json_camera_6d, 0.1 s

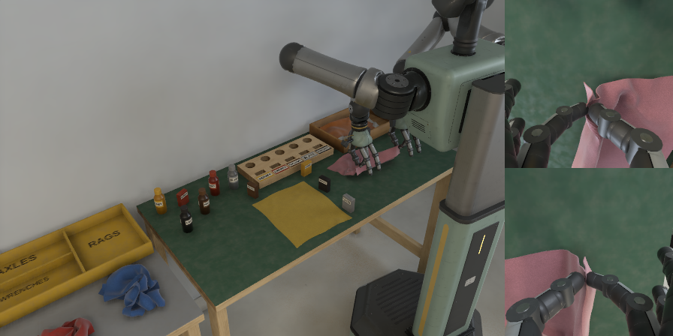R 599 -93 1821, 10 87 49, 55 36 -75, 0, tips 0 -14 144, 23 78 145, 0 3 145, -23 78 145. L 416 -22 1741, 11 86 50, -57 -35 74, 0, tips 0 9 146, 23 -77 145, 0 -8 148, -23 -78 145. Base. Camera 1083, -6 -82 -57
{"right": {"position": [0.599, -0.093, 1.821], "rotation": [0.827, -0.348, 0.441, 0.553, 0.358, -0.753], "gripper": 0.000, "thumb": [0.000, -0.014, 0.144], "index": [0.023, 0.078, 0.145], "middle": [0.000, 0.003, 0.145], "ring": [-0.023, 0.078, 0.145]}, "left": {"position": [0.416, -0.022, 1.741], "rotation": [-0.814, 0.368, -0.449, -0.569, -0.355, 0.742], "gripper": 0.000, "thumb": [0.000, 0.009, 0.146], "index": [0.023, -0.077, 0.145], "middle": [0.000, -0.008, 0.148], "ring": [-0.023, -0.078, 0.145]}, "base": [0.000, 0.000, 0.000]}

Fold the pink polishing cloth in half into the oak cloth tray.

{"right": {"position": [0.613, -0.069, 1.814], "rotation": [0.826, -0.348, 0.443, 0.554, 0.356, -0.753], "gripper": 0.000, "thumb": [0.000, -0.009, 0.142], "index": [0.023, 0.078, 0.145], "middle": [0.000, -0.007, 0.141], "ring": [-0.023, 0.078, 0.145]}, "left": {"position": [0.429, 0.001, 1.736], "rotation": [-0.814, 0.368, -0.449, -0.569, -0.356, 0.741], "gripper": 0.000, "thumb": [0.000, -0.002, 0.141], "index": [0.023, -0.078, 0.145], "middle": [0.000, 0.010, 0.140], "ring": [-0.023, -0.079, 0.145]}, "base": [0.000, 0.000, 0.000]}
